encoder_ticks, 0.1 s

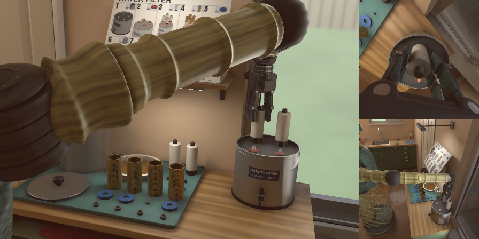R joints 110 36 51 59 -61 -76 161, 956 -415 275, 0 1 -100, 55 -84 0, 41. Torso joints 729. Base. Camera -293 -593 631, 89 33 -30, 36 -93 3
3295,2452,2630,2717,1349,1178,3880,41,729,0,0,2048

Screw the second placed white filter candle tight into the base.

3296,2453,2630,2718,1349,1178,3881,52,729,0,0,2048
